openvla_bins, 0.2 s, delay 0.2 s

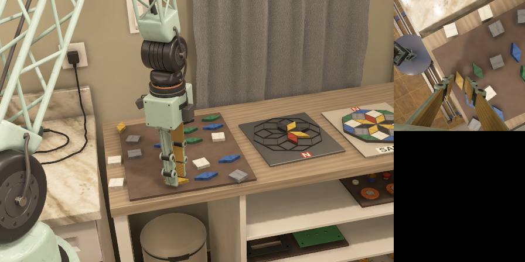R -57 111 1376, 6 88 47, 39 -46 80, 37. Camera 792, -6 -88 -48

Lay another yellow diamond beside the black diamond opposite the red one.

128 128 128 128 128 128 33
